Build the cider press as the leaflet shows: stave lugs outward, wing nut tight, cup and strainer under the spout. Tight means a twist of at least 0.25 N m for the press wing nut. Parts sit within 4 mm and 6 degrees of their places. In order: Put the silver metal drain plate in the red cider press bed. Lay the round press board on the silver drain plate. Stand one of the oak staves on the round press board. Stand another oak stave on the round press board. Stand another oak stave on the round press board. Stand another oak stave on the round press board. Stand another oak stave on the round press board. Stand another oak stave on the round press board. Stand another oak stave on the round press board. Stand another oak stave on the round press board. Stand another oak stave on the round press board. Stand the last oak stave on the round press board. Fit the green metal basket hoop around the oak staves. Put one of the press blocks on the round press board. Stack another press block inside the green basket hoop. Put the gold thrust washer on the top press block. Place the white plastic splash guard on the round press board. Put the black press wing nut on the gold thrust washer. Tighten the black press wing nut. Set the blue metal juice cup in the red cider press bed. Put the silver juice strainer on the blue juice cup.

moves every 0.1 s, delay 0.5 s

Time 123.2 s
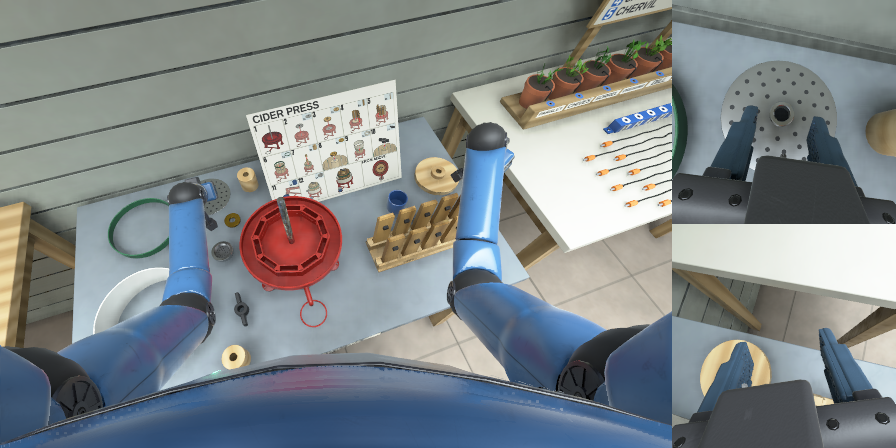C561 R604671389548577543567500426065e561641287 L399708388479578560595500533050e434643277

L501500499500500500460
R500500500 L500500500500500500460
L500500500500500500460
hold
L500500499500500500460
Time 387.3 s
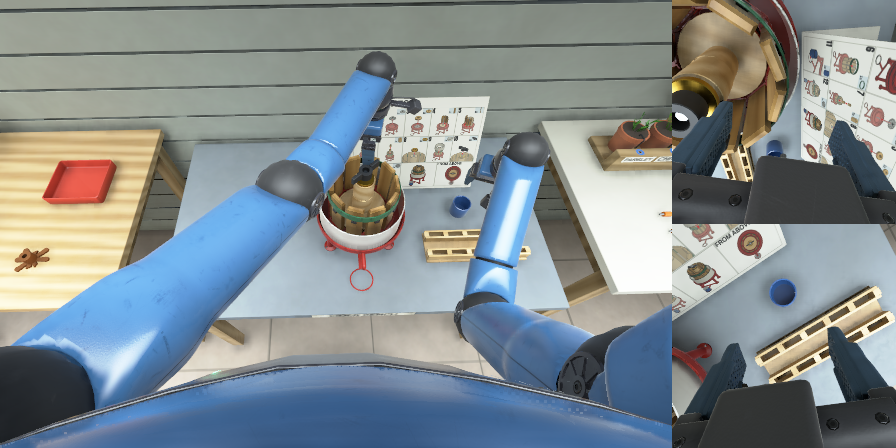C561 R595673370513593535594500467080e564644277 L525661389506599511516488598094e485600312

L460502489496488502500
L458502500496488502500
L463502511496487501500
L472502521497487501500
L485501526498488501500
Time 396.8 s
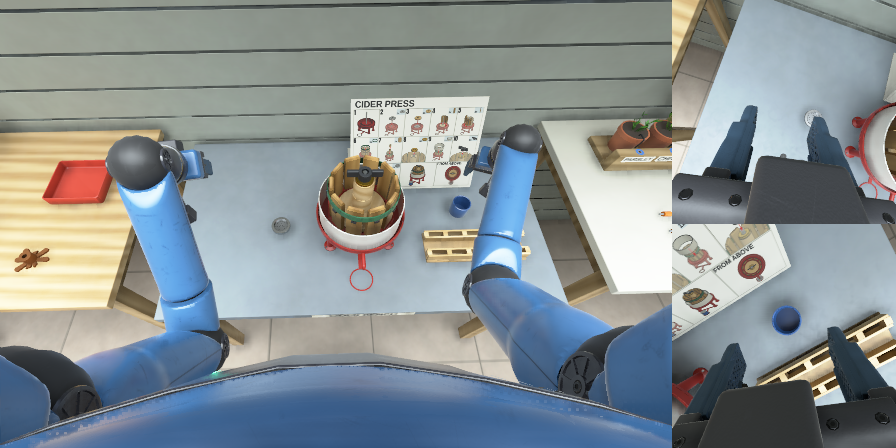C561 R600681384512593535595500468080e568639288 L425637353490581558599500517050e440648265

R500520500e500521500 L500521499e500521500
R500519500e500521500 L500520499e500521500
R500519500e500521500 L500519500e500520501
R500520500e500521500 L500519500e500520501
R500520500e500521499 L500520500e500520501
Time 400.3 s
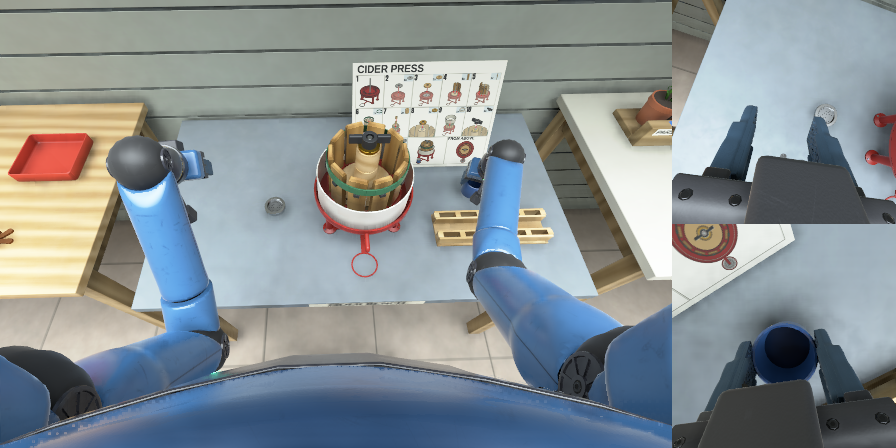C561 R602698389512593536595500469056e569635293 L425637353490581558599500517050e441648266

R499487498
R495474495500498500500
R484471484499492500500
R473475472498487500500
R466480465498485500500
R464484463499484500500
R463488462499485500500
R462492462499486501500
R462496463499487501500
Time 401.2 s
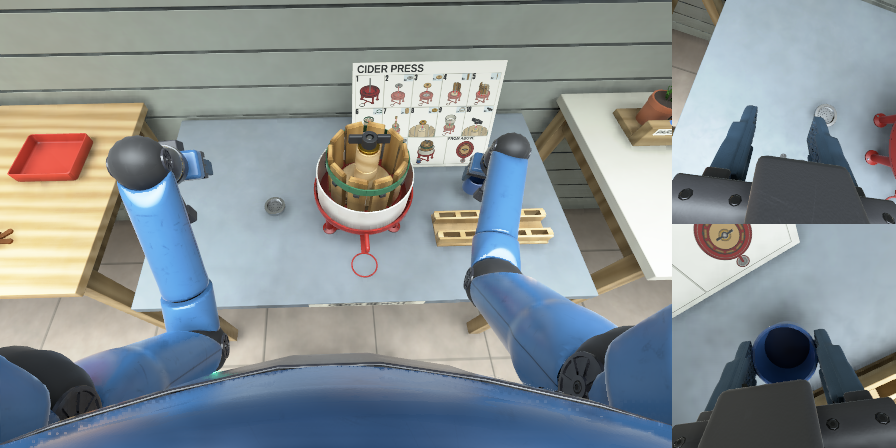C561 R597688384509593536597500476056e566640285 L425637353490581558599500517050e440648265

R461499463500488501500
R461502463500490500500
R461505463500491500500
R460506464500492501500
R460507464500492501500
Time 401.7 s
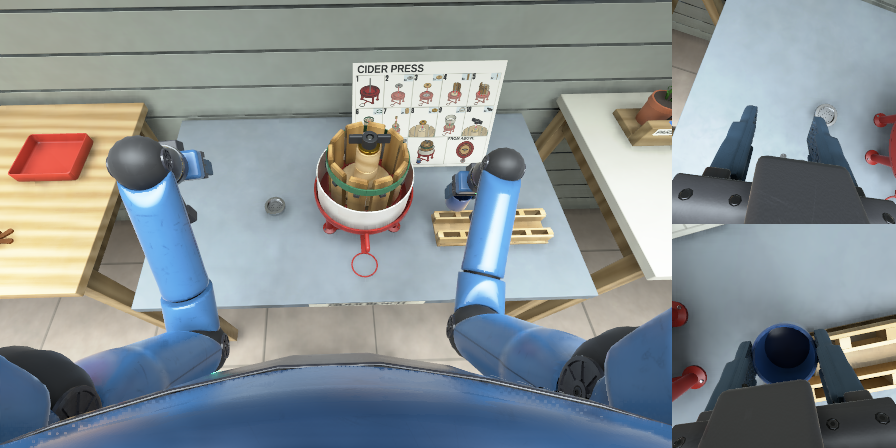C561 R577681364499593536600500503056e558648267 L425637353490581558599500517050e441648265

R461509465500493500500
R461510465500494500500
R461511465501494501500
R462511465501494501500
R462512466500494501500
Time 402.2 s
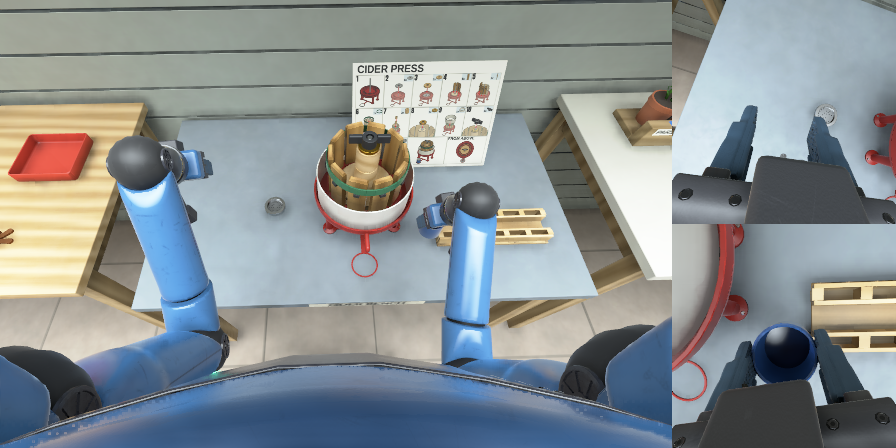C561 R556683344493593535598500521056e553652245 L425637353490581558599500517050e441648266

R462512468500495501500
R462513477501495501500
R465514491501495501500
R477511509
R489507524
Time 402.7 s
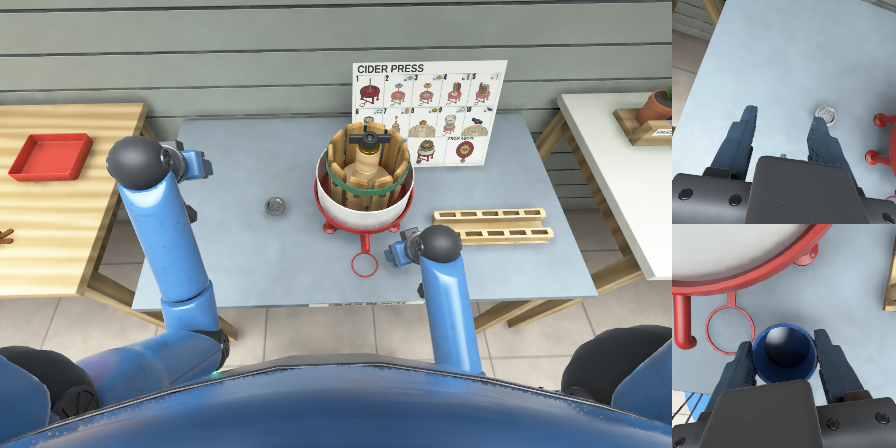C561 R535688325489593535595499532056e557650226 L425637353490581558599500517050e441648266

R496504530
R499502527
R500500515
hold
R500499500
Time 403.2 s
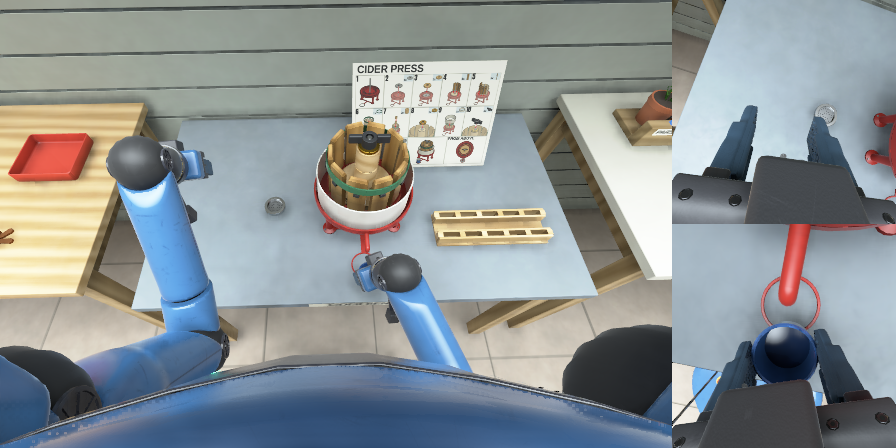C561 R518695320486592535592500538056e559650229 L425637353490581558599500517050e441648266

hold
R500500500
R500504500
R500507500499500500500
hold
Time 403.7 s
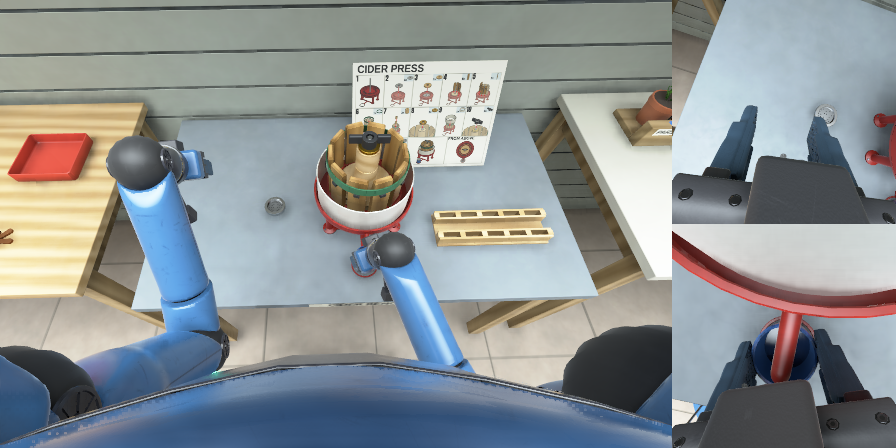C561 R518696329485593535592500538056e556651235 L425637353490581558599500517050e441648265

R500501499
hold
hold
R500500500500500500514
hold
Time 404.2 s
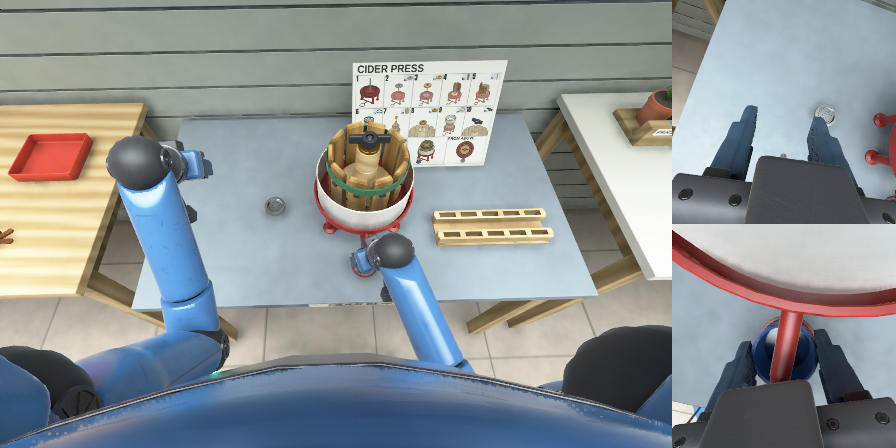C561 R518698329485593534592500538056e556651235 L425637353490581558599500517050e441648265

hold
hold
hold
hold
hold
hold
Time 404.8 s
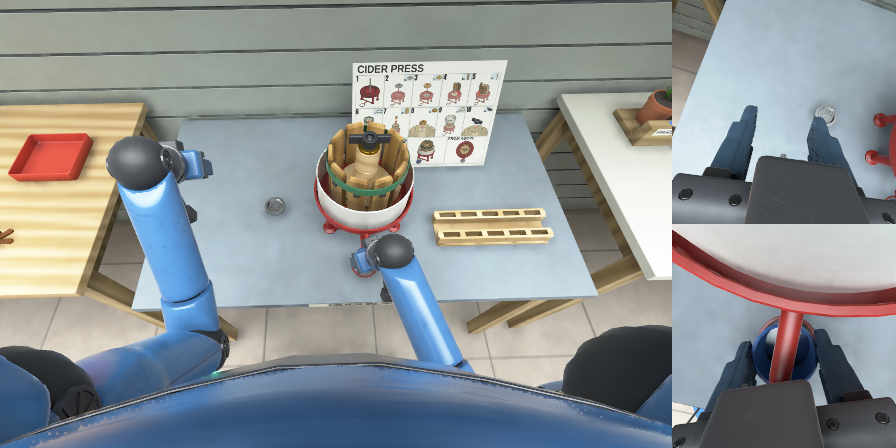C561 R518698329485593535592500538063e556651235 L425637353490581558599500517050e441648266

R504493489
R508485477500499500500
R504480467500498499500
R494480464499496499511
R475486472499493500500
R457494486499491500500
R449498503499491499500
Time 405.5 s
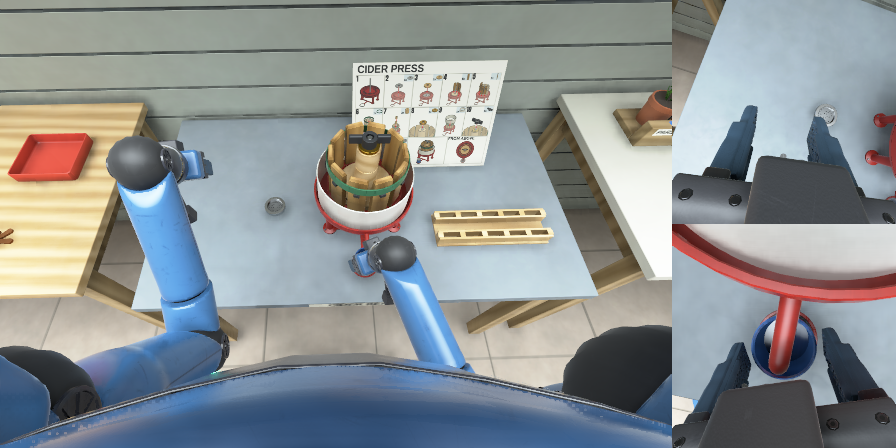C561 R519696326485593534592500539070e557651233 L425637353490581558599500517050e441648265

R449499515499492499500
R453499525499493500500
R457498531499495501500
R461498535499496500500
R465498539499496500500
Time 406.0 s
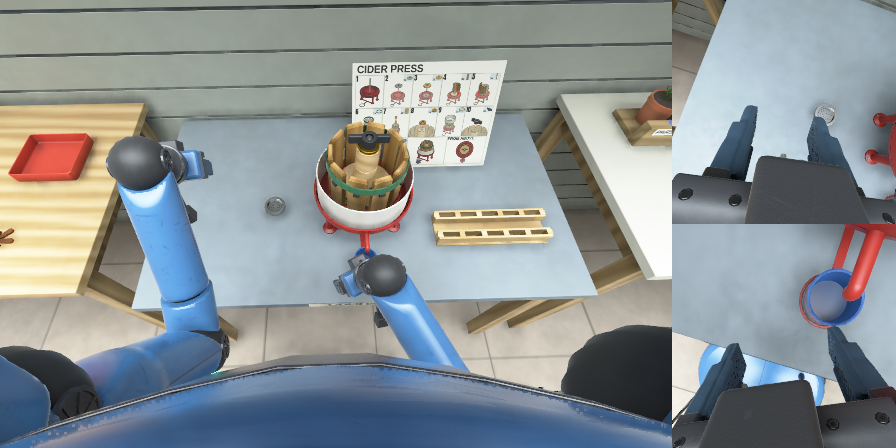C561 R504688314483593532587499550081e561651233 L425637353490581558599500517050e440648266

R468498542500496500500
R469498543500496500500
R470498544500496501500
R472497545500496501500
R473497545500496500500
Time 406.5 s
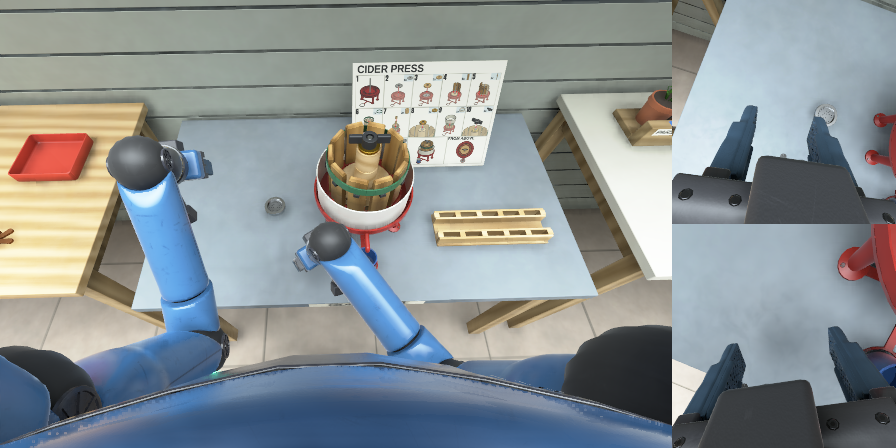C561 R481688331480594528581500558081e543650255 L425637353490581558598500517050e441648266

R474497544500497500500
R478498539501497500500
R483498531
R491498518500499501500
hold
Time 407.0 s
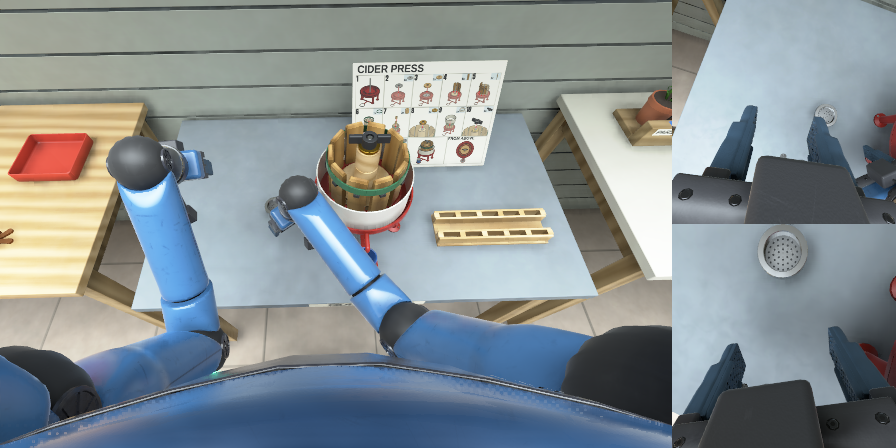C561 R465687355478594526577500564081e527641277 L425637353490581558598500517050e441648266

hold
R500500499501500500500
hold
R500502500
R498509503
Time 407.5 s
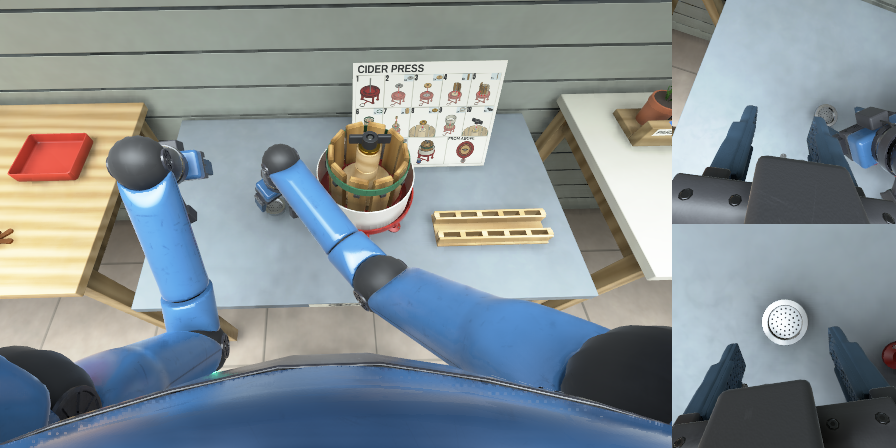C561 R458686368477594525575501567081e519632290 L425637353490581558599500517050e441648265

R496517505
R494525507
R492530508
R493528508
R495520506
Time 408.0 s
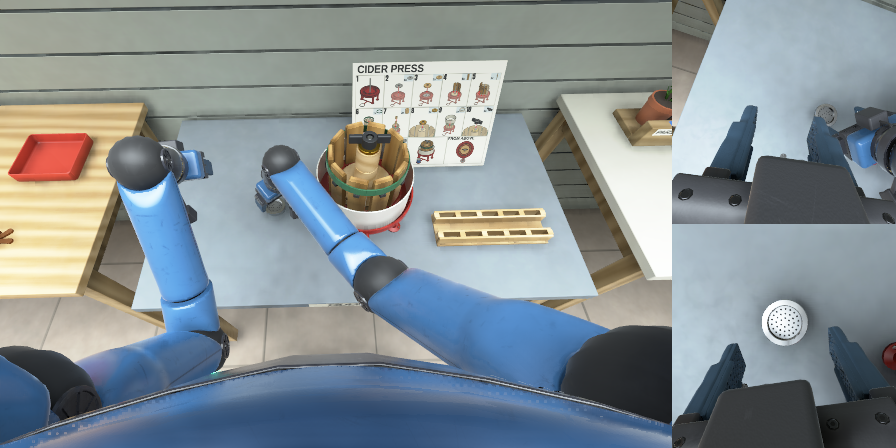C561 R458688369477594525575500567081e519631290 L425637353490581558599500517050e441648266

R498510503
R499503500
R500500499
R500499500500500500460
R500500500500500500460
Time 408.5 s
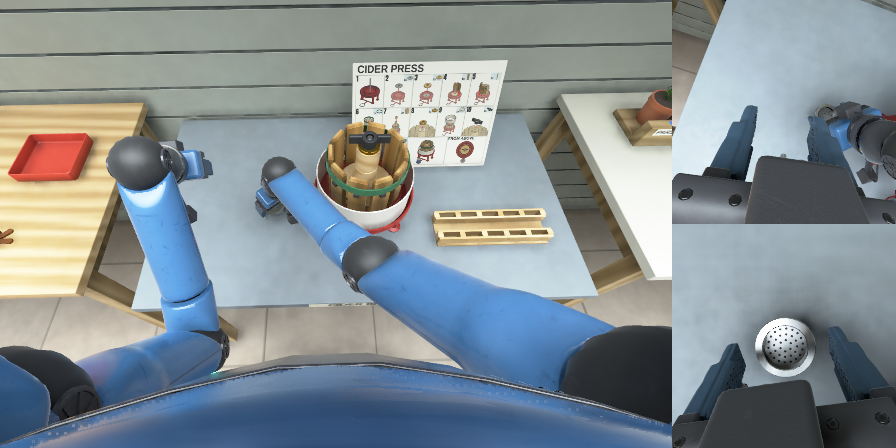C561 R454702373477594525575500567081e513623297 L425637353490581558599500517050e441648265

R500500500500500500460
hold
hold
R500499500500500500460
R500500500500500500460
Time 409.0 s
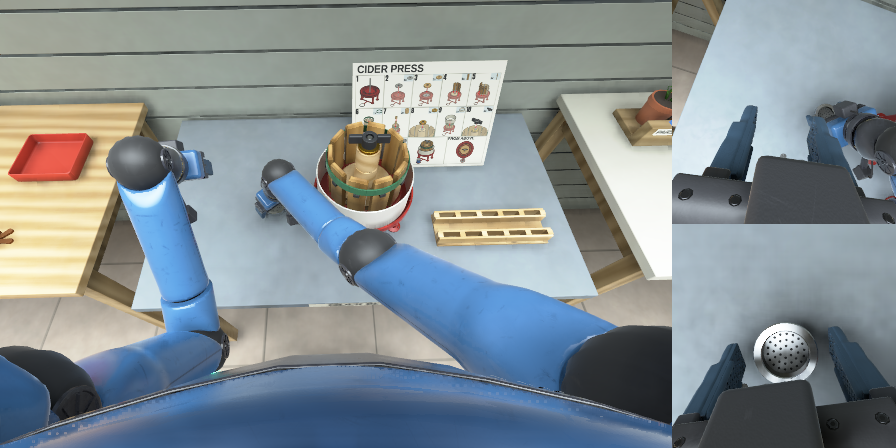C561 R454703373477594526575500567081e513622297 L425637353490581558599500517050e441648266

R500500500500500500490
R500499500500500500490
R500499500500500500490
hold
hold
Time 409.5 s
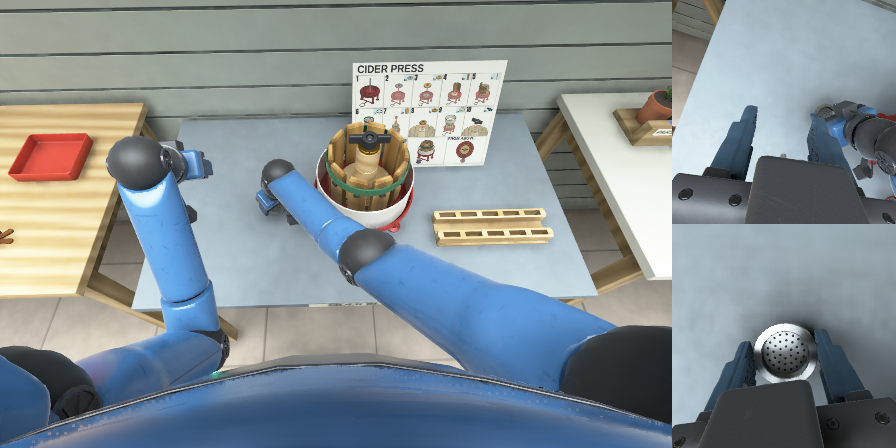C561 R454703373477594525575500567057e513622297 L425637353490581558599500517050e441648266

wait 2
R502487497
R505474493
R512475482500502500500
R519482471500503500500
R525487463500504500500
R528489459500504499500
R529491456499504499500
R529492456499505500500
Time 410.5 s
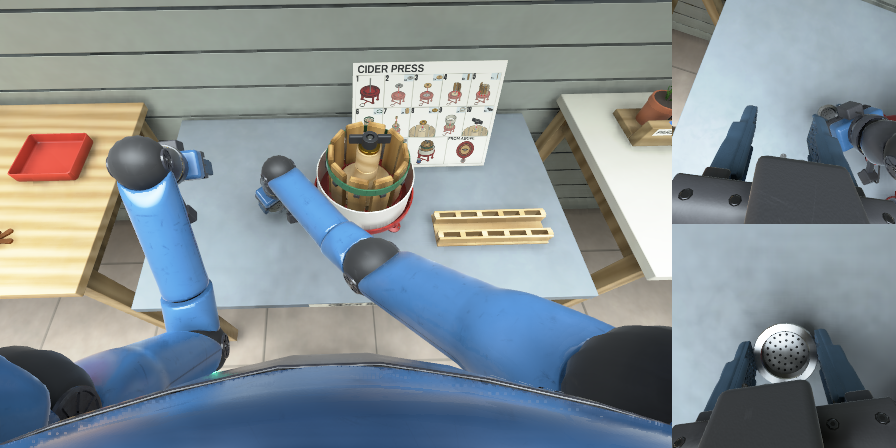C561 R455696371477594526575500566057e518630291 L425637353490581558599500517050e441648265

R531492456499505500500
R532493457500505499500
R534494458500505499500
R536494459499505500500
R538496462499506500500
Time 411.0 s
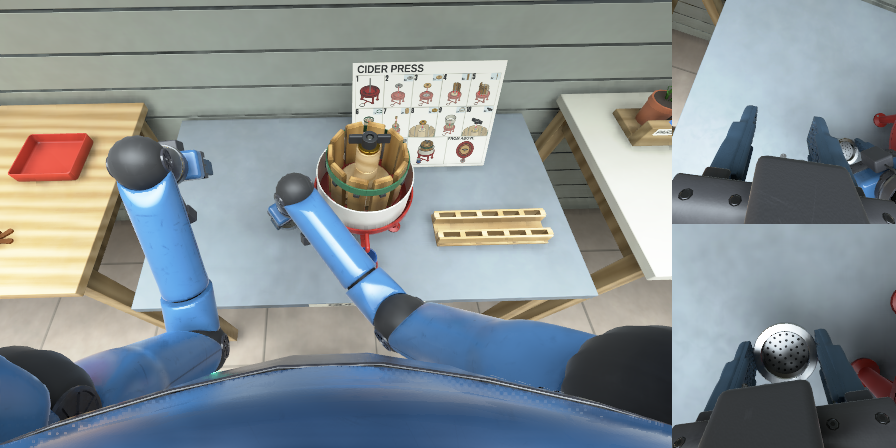C561 R470689350479594527580500560057e532646269 L425637353490581558599500517050e441648266

R540498465500506500500
R544500469500506499500
R547502474500507499500
R546504486500507500500
R542506500500506500500
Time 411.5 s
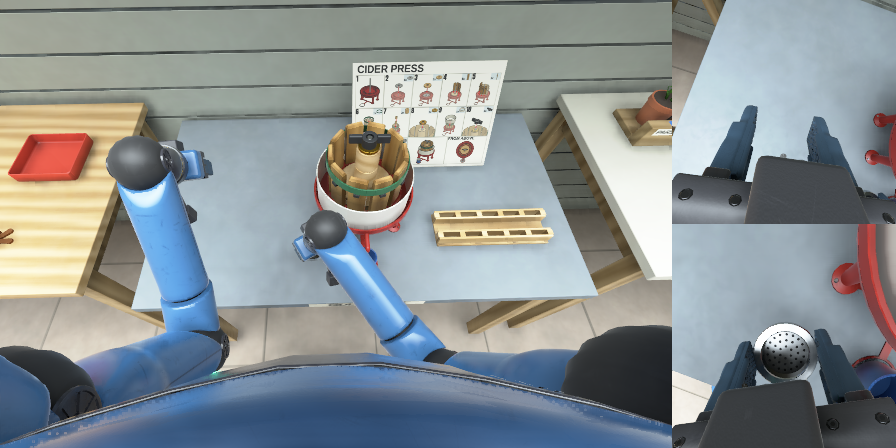C561 R486686329482594529585500553057e546651253 L425637353490581558599500517050e441648266

R530506514500504499500
R514505526
R504504531
R500503529
R500502520
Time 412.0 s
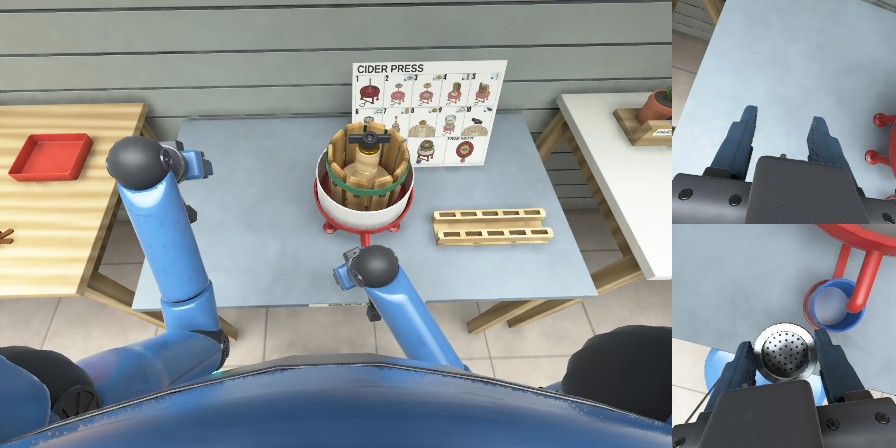C561 R512686315485594531591500542057e561650230 L425637353490581558599500517050e440648266

R500500509
hold
R500499499
hold
hold
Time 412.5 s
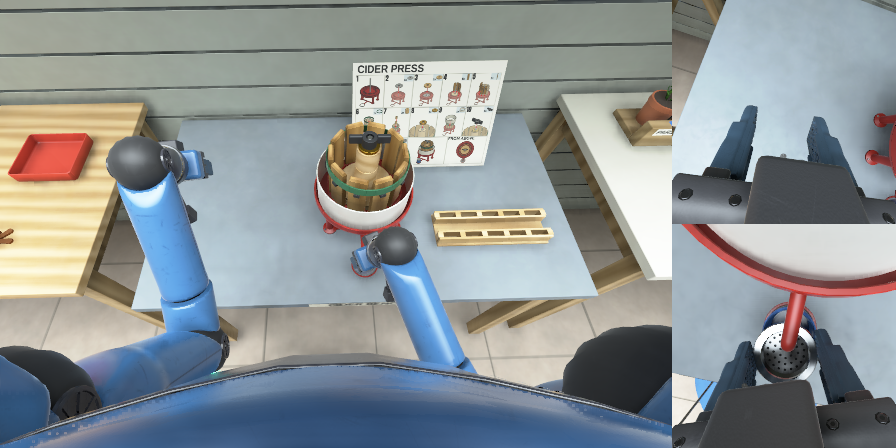C561 R518689328487594531592500540057e555651238 L425637353490581558599500517050e441648265

R500501499
R500503498500501501500
R501506498
R501509499500500500500
R500507500
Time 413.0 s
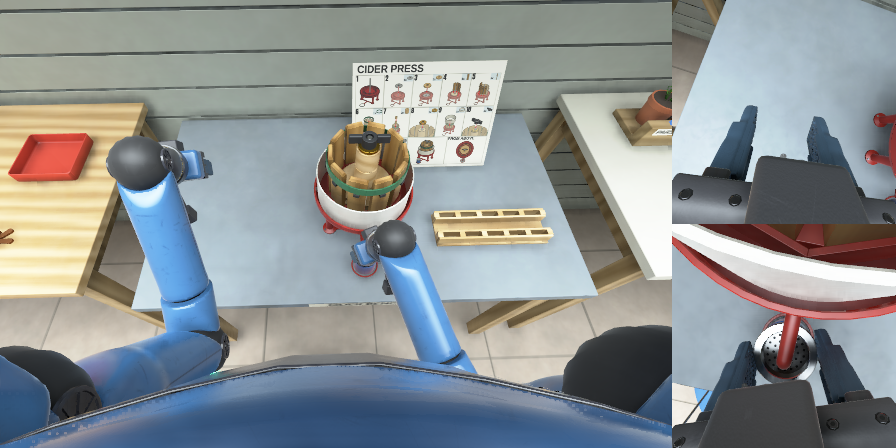C561 R518689329487594531592500540057e555651239 L425637353490581558599500517050e441648266

hold
hold
hold
R500499500500500500515
hold
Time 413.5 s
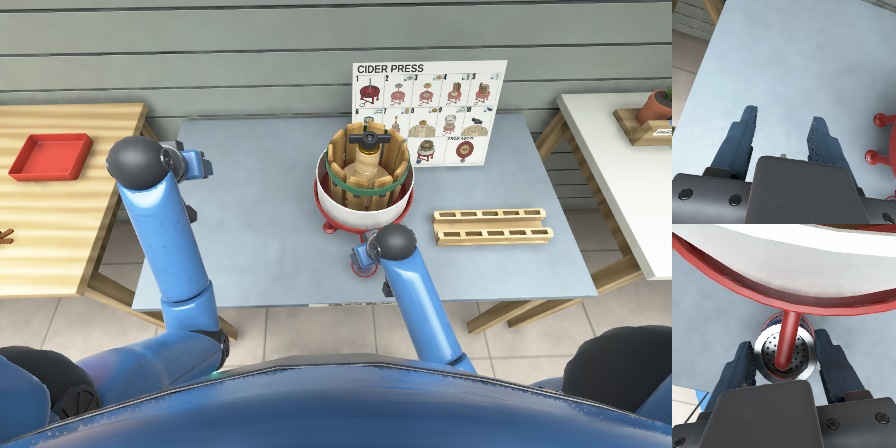C561 R518692329487594531592500539057e555651238 L425637353490581558599500517050e441648266

hold
hold
R500500500
hold
hold
hold
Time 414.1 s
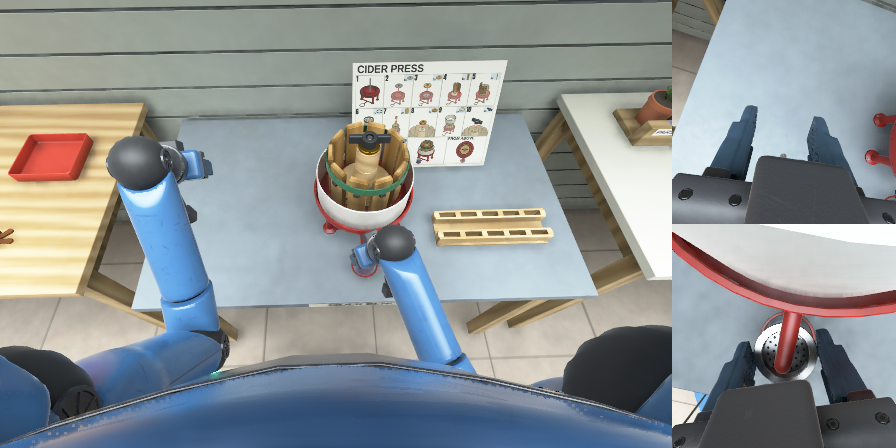C561 R518692329487594531592500539072e555651237 L425637353490581558599500517050e441648266

R504493490
R510486479
R516479471
R522474470
R531472479
R538471491
R540471498
R540472501
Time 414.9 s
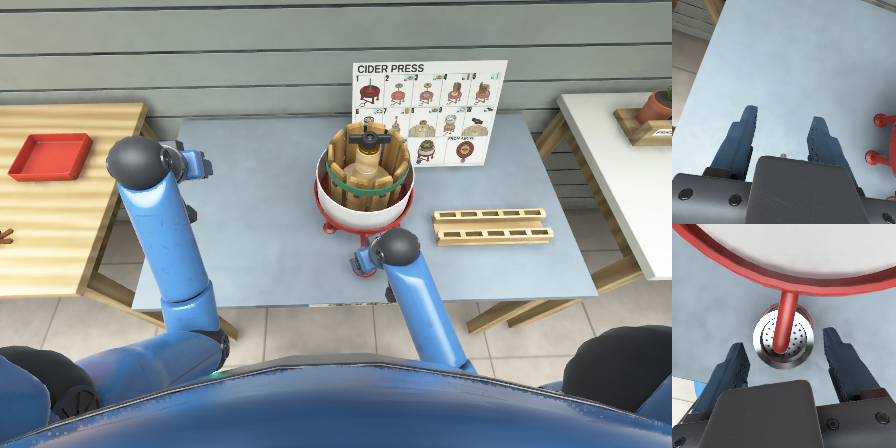C561 R521688323487594531592500539072e558650230 L425637353490581558599500517050e441648265

R535476502
R527482501
R515490501
R505497501
hold
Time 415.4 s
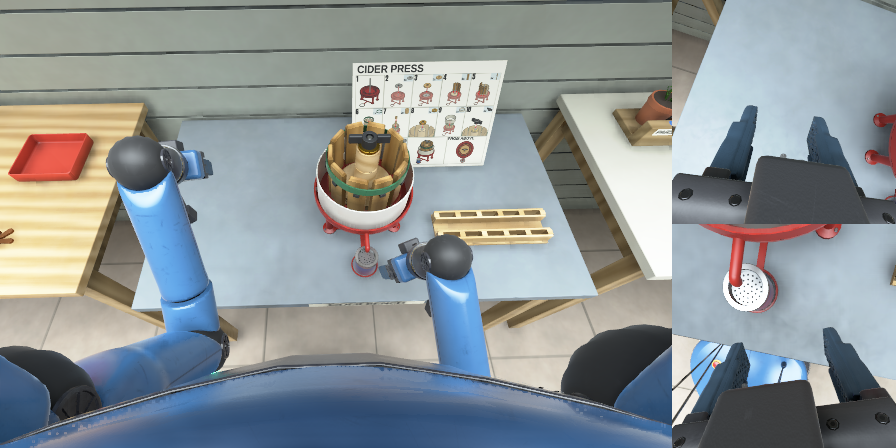C561 R537674315486594531592500539072e556649224 L425637353490581558599500517050e441648266

hold
hold
hold
hold
hold
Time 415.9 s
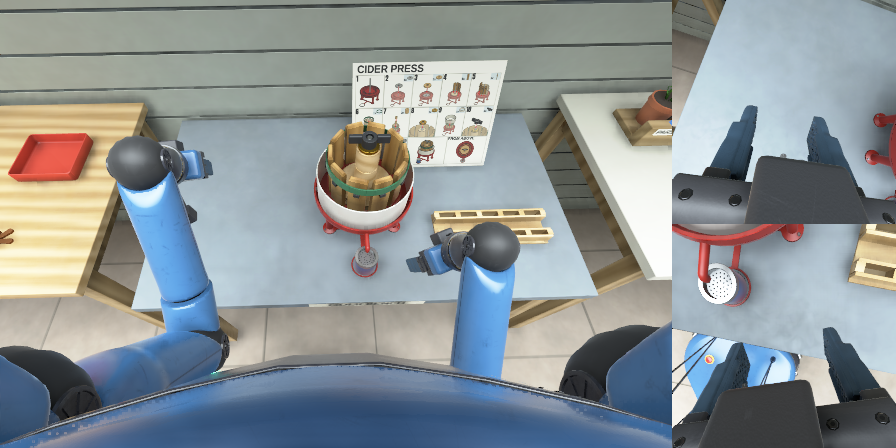C561 R549666316486594531592500539072e552650228 L425637353490581558599500517050e441648266

hold
hold
hold
hold
hold
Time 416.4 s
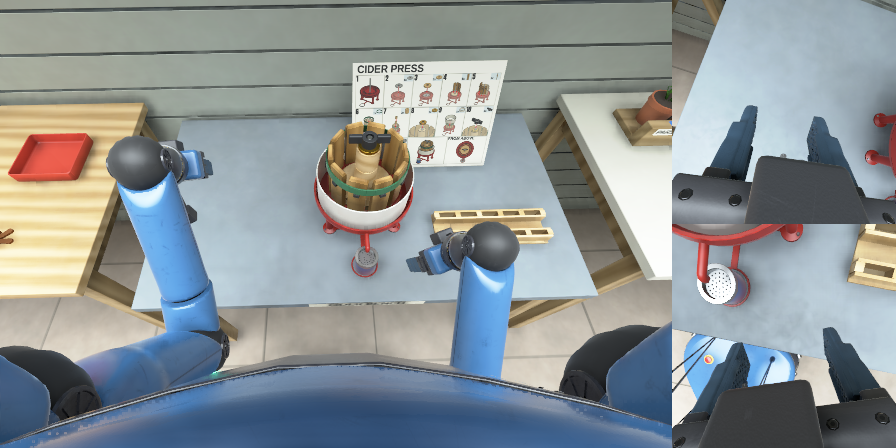C561 R549666316487594531592500539072e552650228 L425637353490581558599500517050e441648266

hold
hold
hold
hold
hold
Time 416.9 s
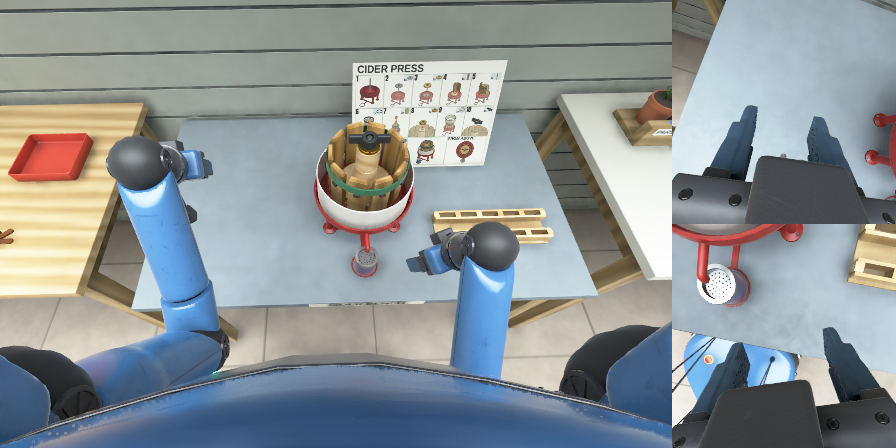C561 R549666316487594531592500539072e552650228 L425637353490581558599500517050e441648266

done
